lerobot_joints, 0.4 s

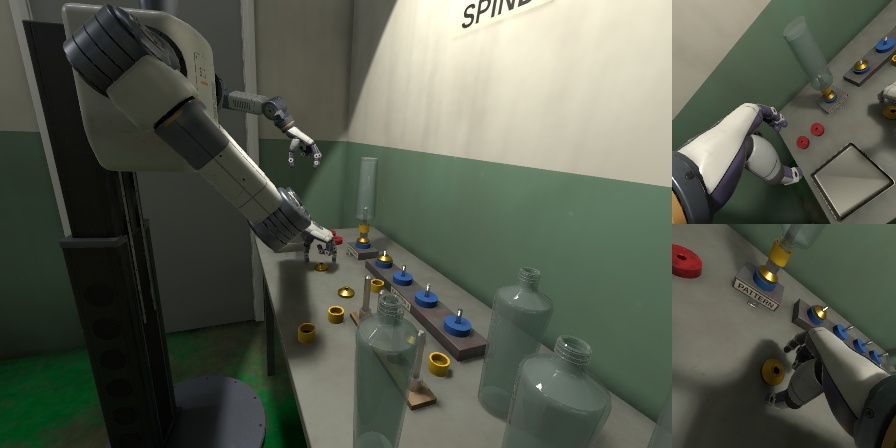R joints 40 -6 -93 80 2 -86 93, 406 166 756, 2 0 -100, 100 0 2, 50, tips 15 2 124, 16 91 126, 6 43 74, -10 40 66, -21 39 60. L joints 78 113 -86 137 69 -49 32, 359 420 1032, 0 0 -100, -100 0 0, 70, tips 15 -4 124, 23 -89 125, 7 -90 125, -10 -40 66, -21 -39 59. Torso joints 749. Base. Camera 304 -748 1166, 15 94 -30, 99 -15 4
{"right_j1.pos": 40.2, "right_j2.pos": -6.3, "right_j3.pos": -93.2, "right_j4.pos": 79.9, "right_j5.pos": 2.5, "right_j6.pos": -85.9, "right_j7.pos": 92.9, "right_grip.pos": 52, "right_thumb_x.pos": 15.4, "right_thumb_y.pos": 2.3, "right_thumb_z.pos": 124.1, "right_index_x.pos": 15.5, "right_index_y.pos": 91.0, "right_index_z.pos": 125.8, "right_middle_x.pos": 6.3, "right_middle_y.pos": 43.1, "right_middle_z.pos": 73.9, "right_ring_x.pos": -10.0, "right_ring_y.pos": 39.8, "right_ring_z.pos": 65.5, "right_little_x.pos": -21.2, "right_little_y.pos": 38.7, "right_little_z.pos": 59.5, "left_j1.pos": 78.2, "left_j2.pos": 113.1, "left_j3.pos": -86.3, "left_j4.pos": 136.7, "left_j5.pos": 69.0, "left_j6.pos": -48.6, "left_j7.pos": 32.3, "left_grip.pos": 73, "left_thumb_x.pos": 14.8, "left_thumb_y.pos": -4.1, "left_thumb_z.pos": 124.2, "left_index_x.pos": 23.4, "left_index_y.pos": -89.2, "left_index_z.pos": 125.5, "left_middle_x.pos": 6.6, "left_middle_y.pos": -89.7, "left_middle_z.pos": 125.3, "left_ring_x.pos": -9.8, "left_ring_y.pos": -40.1, "left_ring_z.pos": 65.8, "left_little_x.pos": -21.2, "left_little_y.pos": -38.8, "left_little_z.pos": 59.4, "t1.pos": 748.7, "forward.pos": 0.0, "left.pos": 0.0, "turn_left.pos": 0.0}

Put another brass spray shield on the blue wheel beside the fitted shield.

{"right_j1.pos": 39.4, "right_j2.pos": -6.6, "right_j3.pos": -93.7, "right_j4.pos": 77.8, "right_j5.pos": 1.7, "right_j6.pos": -84.0, "right_j7.pos": 93.5, "right_grip.pos": 50, "right_thumb_x.pos": 15.4, "right_thumb_y.pos": 4.3, "right_thumb_z.pos": 123.1, "right_index_x.pos": 15.5, "right_index_y.pos": 89.0, "right_index_z.pos": 122.7, "right_middle_x.pos": 6.3, "right_middle_y.pos": 43.1, "right_middle_z.pos": 74.0, "right_ring_x.pos": -10.0, "right_ring_y.pos": 39.7, "right_ring_z.pos": 65.6, "right_little_x.pos": -20.9, "right_little_y.pos": 38.7, "right_little_z.pos": 59.6, "left_j1.pos": 78.2, "left_j2.pos": 113.1, "left_j3.pos": -86.3, "left_j4.pos": 136.7, "left_j5.pos": 69.0, "left_j6.pos": -48.6, "left_j7.pos": 32.3, "left_grip.pos": 73, "left_thumb_x.pos": 14.8, "left_thumb_y.pos": -3.9, "left_thumb_z.pos": 125.0, "left_index_x.pos": 23.4, "left_index_y.pos": -89.0, "left_index_z.pos": 125.5, "left_middle_x.pos": 6.6, "left_middle_y.pos": -90.2, "left_middle_z.pos": 125.7, "left_ring_x.pos": -9.8, "left_ring_y.pos": -40.0, "left_ring_z.pos": 65.8, "left_little_x.pos": -21.1, "left_little_y.pos": -38.8, "left_little_z.pos": 59.2, "t1.pos": 748.7, "forward.pos": 0.1, "left.pos": 0.0, "turn_left.pos": 0.0}
